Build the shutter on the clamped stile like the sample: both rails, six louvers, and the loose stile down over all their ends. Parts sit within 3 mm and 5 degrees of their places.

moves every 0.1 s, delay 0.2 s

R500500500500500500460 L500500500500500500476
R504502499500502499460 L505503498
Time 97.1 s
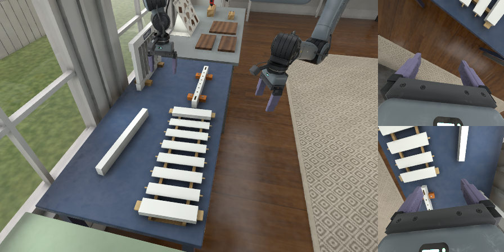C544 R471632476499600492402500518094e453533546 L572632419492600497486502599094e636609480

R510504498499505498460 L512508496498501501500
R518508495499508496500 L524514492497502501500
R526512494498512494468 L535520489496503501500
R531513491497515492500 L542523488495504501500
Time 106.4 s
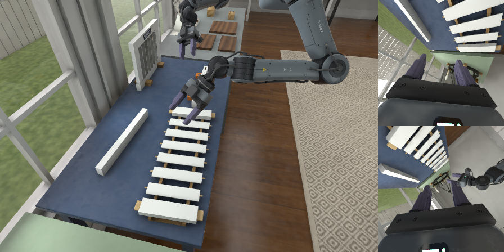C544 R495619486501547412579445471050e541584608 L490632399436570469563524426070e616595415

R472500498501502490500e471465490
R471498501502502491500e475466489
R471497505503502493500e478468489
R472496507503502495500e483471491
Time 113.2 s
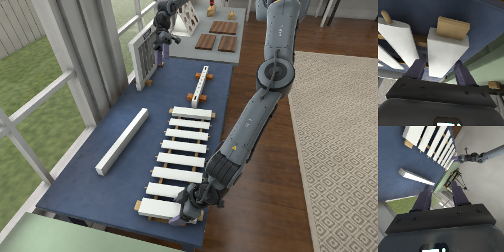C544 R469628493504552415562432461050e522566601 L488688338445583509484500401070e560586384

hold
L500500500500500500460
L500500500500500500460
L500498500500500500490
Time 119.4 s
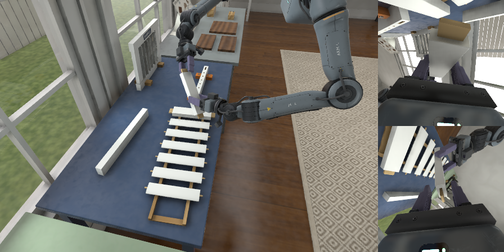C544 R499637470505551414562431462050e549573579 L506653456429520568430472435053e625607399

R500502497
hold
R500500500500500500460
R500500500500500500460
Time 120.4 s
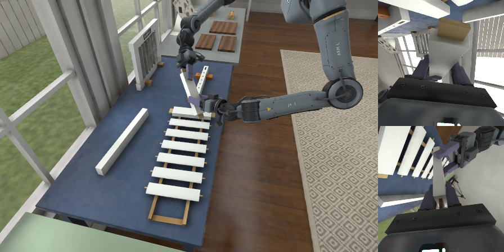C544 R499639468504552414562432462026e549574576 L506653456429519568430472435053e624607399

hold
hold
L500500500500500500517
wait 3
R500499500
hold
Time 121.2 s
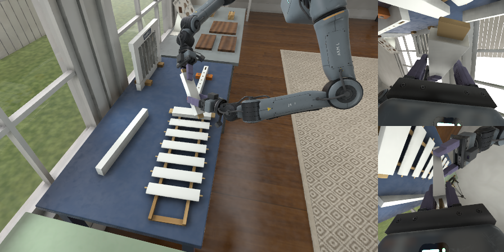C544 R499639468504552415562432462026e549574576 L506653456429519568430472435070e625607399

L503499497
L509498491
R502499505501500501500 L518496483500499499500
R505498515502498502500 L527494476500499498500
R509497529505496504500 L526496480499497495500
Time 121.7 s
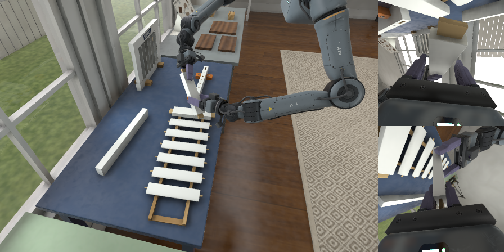C544 R499639468504552415563432462026e549574577 L509652453429520568430472435070e629604397

R513496541508494507500e500480539 L516502492498493491500
R515494550509493508500e502474544 L507506503498490488500
R516494554510493508500e506474544 L501507509497489487500
R517494553510493508500e508474541 L499508510497490487500
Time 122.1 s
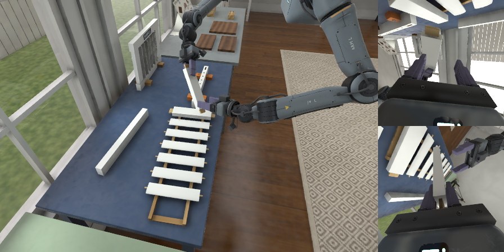C544 R504637485505562421572443460026e549566593 L518652447426531560433480429070e639599397

R517493552510492508500e510473538 L499508510497490488500
R516494553510492508500e511474535 L500508511497490488500
R516494553510492508500e515474534 L500508512497490487500
R517494553509492508500e517474533 L500508511497490487500
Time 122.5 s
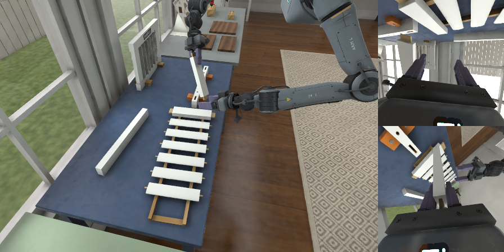C544 R511635505504572431581457460026e554555610 L518655451425545549441487421070e641603402

R516493553510493508500 L500508510497489487500
R516494553510493508500 L501509510498489487500
R515493553510492509500 L501508511498490487500
R515494553510492508500e525479527 L501508510497490487500
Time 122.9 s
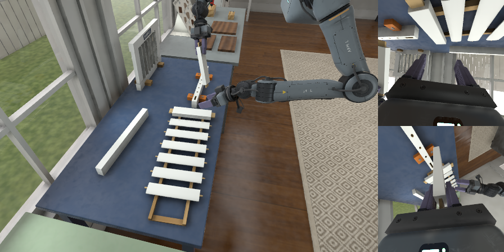C544 R519632532501583445591476465026e562544624 L518660456430563533454495411070e640607409

R515493553510493508500e528479527 L501508511497490487500
R514495553509493508500e530483525 L501508511497490487500
R512498553509494507500 L501508510497490487500
R508504549507496505500 L501509510497490487500
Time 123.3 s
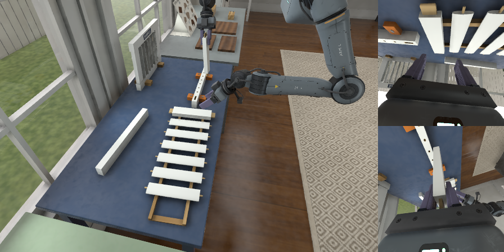C544 R525629552496590456596491472026e575536636 L519663460438576522466499406070e635614416

R503509540504497503500 L501510511497490487500
R499511529 L499513510498492489500
R498508517 L495517507498495492500
R499505508 L494516504499497496500
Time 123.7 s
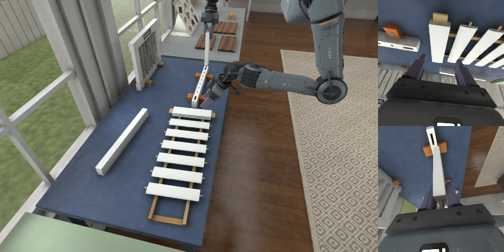C544 R528632573492593463598500478026e585536643 L519668466453588509481500402070e627620424

R499502504 L495511501
R500501502 L497506500
L498503500
L499501500
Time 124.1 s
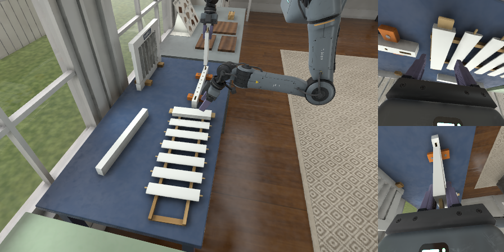C544 R527634576492593463598500478026e586537644 L517673467456590507484500401070e623621424

hold
hold
R500505503 L497507502
R500510506500501501500 L492515503
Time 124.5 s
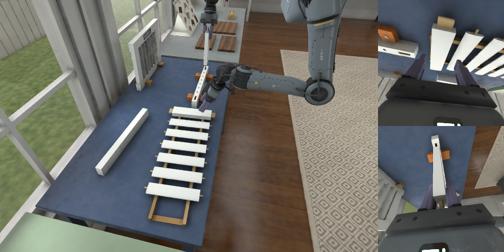C544 R527634576492593463598500478026e586537644 L517673467456590507484500401070e622621424

R500511505 L487524504
R500510503e498502498 L485530505499500499500
R500510501 L487526505
R499510500 L491517503
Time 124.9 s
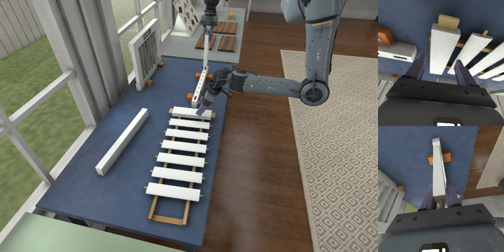C544 R528638578491593463597500477026e586538644 L512683469457590507484500401070e616623425

R500512500 L496509500
R500512500
R500507500
hold
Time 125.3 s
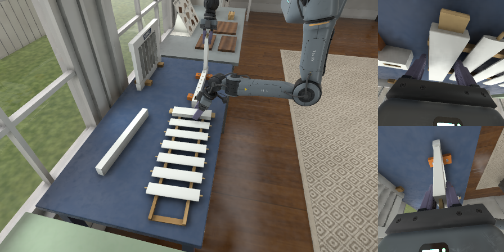C544 R527643578491593463597501477026e584541643 L509688469457590507484499401070e613623426

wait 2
R500502500500500500511 L500500500500500500460
L500500500500500500460
L500500500500500500460
hold
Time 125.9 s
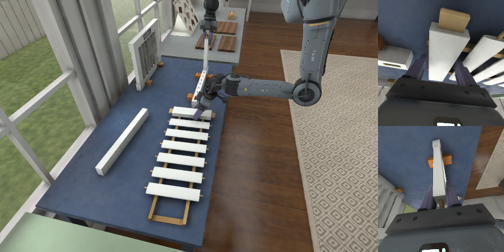C544 R527644578491593463597500477026e584541643 L509688469457590507484500401070e613623426

hold
L500500500500500500460
L500500500500500500490
L500500500500500500490
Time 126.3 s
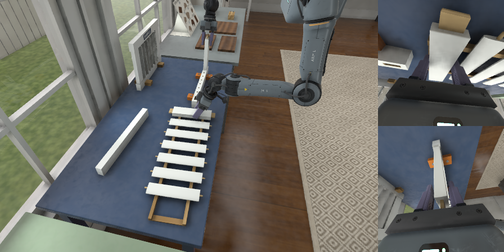C544 R527644578491593463597500477037e584541643 L509688469457590507484500401053e613623426

R500494500 L502495500500500500490
R500484500 L504486499
R500471500 L506473498500501502500
R500458499e510478505 L509460497501502503500
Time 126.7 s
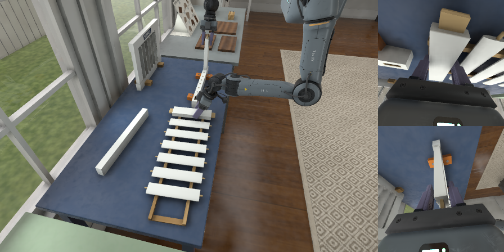C544 R527641578491593463597501477037e585540643 L510685469457590507484500401053e614623425

R497458489498501498500 L507459495501505506500
R491471471494504495500 L502470494502509510500
R486486455491506492513 L496480492502512513500e515492482
R484497448490507491500 L494486492502512514500
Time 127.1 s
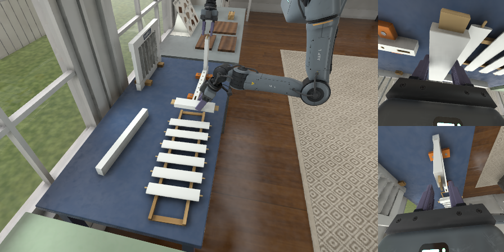C544 R525625572492591460597497474037e585533643 L513670467449585512476499403053e622620423

R483502446489507491500e467511476 L494489493502512514500
R483504447489507491500 L495491494502512513500
R482504447489508491500 L495491495502512513500
R482504446489508491500 L494490494503512513500
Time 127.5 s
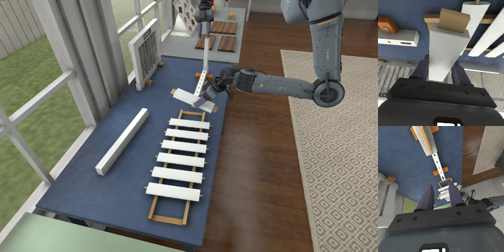C544 R519624552499585448593481467046e571538633 L511665464438575523461496408053e627615413

R483503447489508491500e475521474 L495490494503512513500
R482503447489508491500e476520471 L495490494502512514500
R482503448490508491500 L496490494502511514500
R482503447489508491500 L496489494503511513500
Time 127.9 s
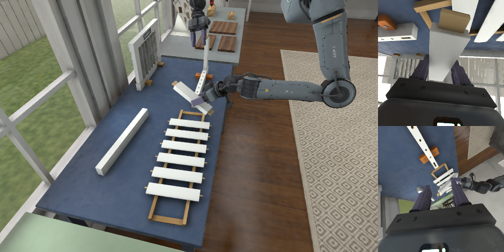C544 R511626528504576435584462461050e560547621 L508661462430560538446490416053e628611406

R482503447489508491500 L497490494503512513500
R482502448489507491500 L496490494502512514500
R483502452490507492500 L497491494502511512500
R486503460492506494500 L498492496502509510500
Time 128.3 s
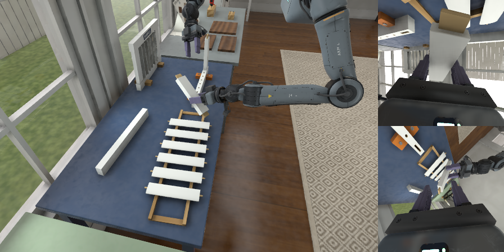C544 R503627505506563423573444460050e552559606 L507656459427544553435480427053e627607400

R489502470494505496500e494512478 L498494497501506507500
R493501482496503497500 L498496498501503504500
R496500492498502498500 L499498500501502502500
R498500496 L500499500500501502500
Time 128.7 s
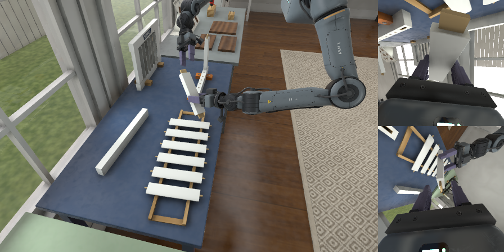C544 R498628489505554416564434461050e550565595 L506654457429533562430473434053e624606396

R499500498
hold
hold
R501505492
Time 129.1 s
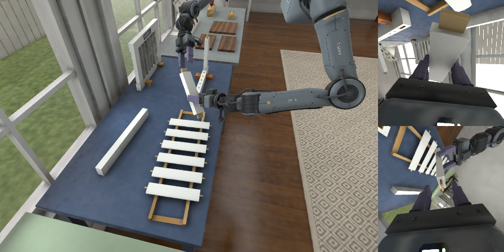C544 R497628487504553415563432461050e550566594 L506653457429532563430471435053e624606396

R502511481
R503518470500501499500
R503521465
R502518470
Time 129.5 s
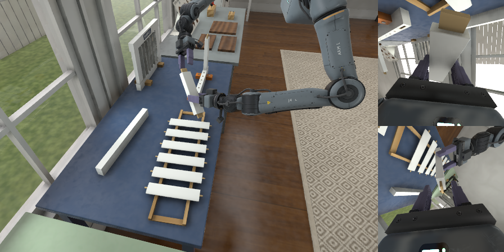C544 R498633479504553415562432461050e549569588 L506653457429532563430471435053e624606396

R501513479
R500507491
hold
R500500500
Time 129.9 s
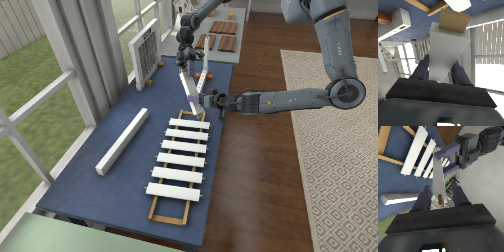C544 R498639470504553415562432461050e549573578 L506653457429532563430471435053e624606396

R500500500500500500460
R500500500500500500460
R500500500500500500460
hold
hold
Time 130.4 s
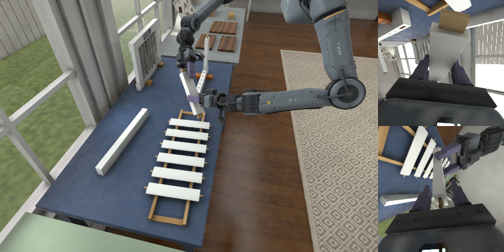C544 R498639470504553415562432461050e549573578 L506653457429532563430471435053e624606396

R500499500500500500460
R500500500500500500471
L500500500500500500500
hold
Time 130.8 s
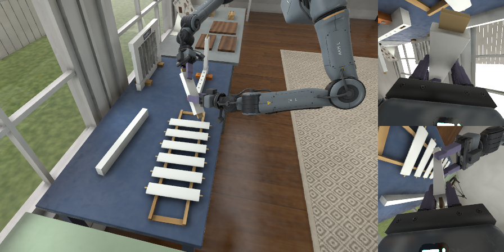C544 R498639470504553415562432461026e549573578 L506653457429531563430472435053e624606396

hold
hold
hold
L500500500500500500517
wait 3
R500499500
hold
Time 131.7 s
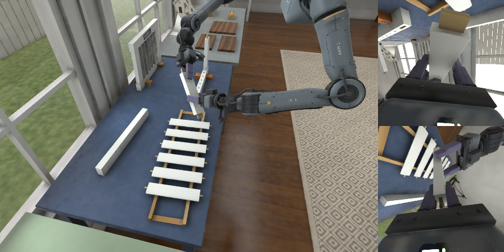C544 R498639470504553415562432460026e549573578 L506653457429531563429472435070e624606396

L504498497
L511495491
R501499500501499501500 L519492479500500499500
R503498502503497503500 L525490467500498498500
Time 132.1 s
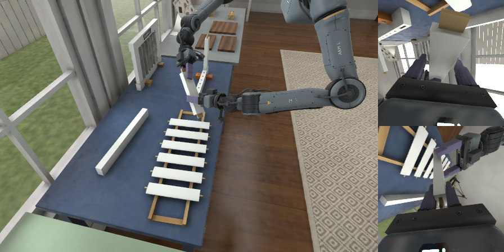C544 R498639470504553415562432460026e549573578 L507652457429531563430472435070e627604395

R505496504506495505500 L521494457500495496500
R507495508510493508500 L509502450499492492500
R507492510512492510500 L498508446499490489496
R507492511512491511500e493471503 L492512445499488488500
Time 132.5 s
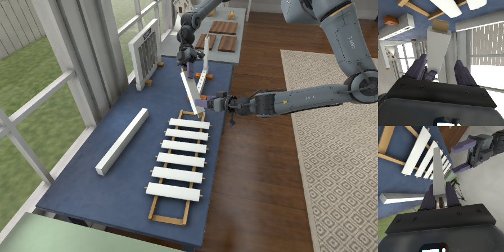C544 R500638471505559419568439459026e547567579 L516650441428536559432475431070e636594390

R508492511512491511500e493469501 L491514444498487488500
R509493511512491510500 L491514445498487488500
R508492510512490510500 L490514444498487487500
R508492510512490510500 L490514445499487487500
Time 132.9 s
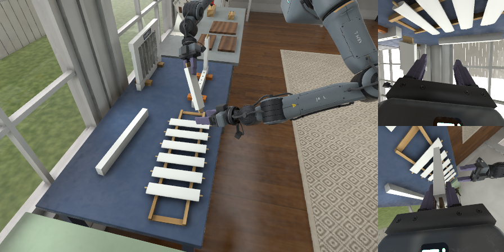C544 R504634477504575434583462460026e544555580 L512656413426552543443486419066e634590386

R507491510512491511500 L491514445499487487500
R508492510512491511500 L493514445498487487500
R508493511512491510500 L492513445498487488500
R507494514512491510500 L492513445498488488500
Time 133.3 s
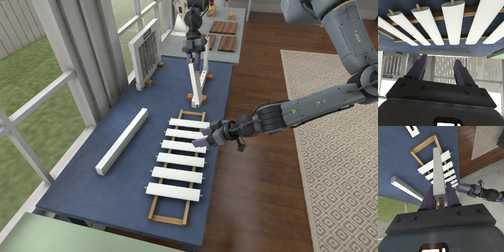C544 R507631481499585448592480467026e543543578 L509661392430565530456494410066e626588381

R504499521510492509500 L492514446498488487500
R500508528507495506500e502488511 L492515446499487487500
R498512527503498502500 L490517454499488489500
R498508518501499500500 L489520466499492491500
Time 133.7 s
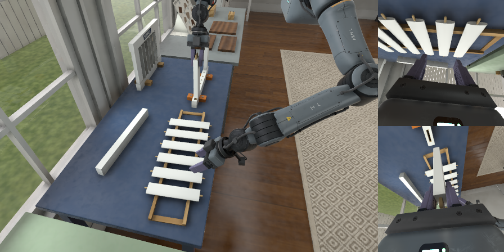C544 R509630488492592462597499477026e543535578 L505667368439578516473499404066e612585376

R499504509 L489518479499495494500
R499503504 L491512490
L496508499
L499505501499500500500
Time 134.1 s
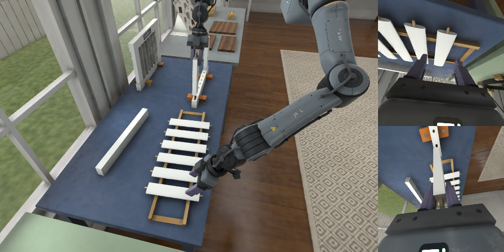C544 R509633495492593463598500478026e544536582 L501675355447584509484500401066e600586376

L499503500
L499501500
hold
hold
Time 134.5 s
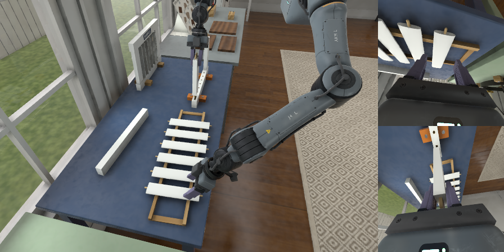C544 R509634495492593463598500478026e544536582 L500677355447584508484499401066e599587376

R500504501500501500500 L496506502
R500509502500502500500 L491514503
R500510502 L484523504501500500500
R500509501 L481528504
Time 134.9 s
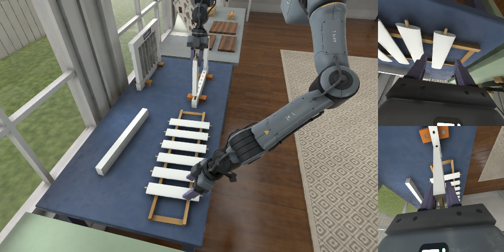C544 R509636496491593464597500477026e543538582 L498680355447584508484500401066e596588377

R500509500 L482524504
R500510500 L488517503
R500513500 L495509501
R500512500
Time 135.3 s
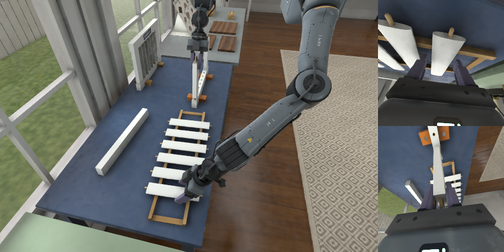C544 R509641496491593464597500476026e543540581 L491691357447584509484501401066e584594384

R500507500
hold
hold
hold
R501503500501500500511 L500500500500500500460
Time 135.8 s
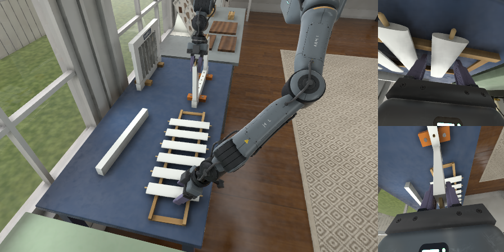C544 R509643496491593463597500476026e543543581 L491691357447584509484500401066e583594384

L500500500500500500460
L500500500500500500460
hold
hold
L500500499500500500460
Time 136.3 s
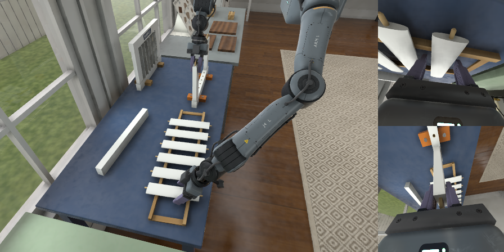C544 R509643496491593464597500476037e543543581 L491691357447584509484500401054e583594384

L500500500500500500490
L500500500500500500490
R500497500 L502495499500500500490
R499492500 L504486499
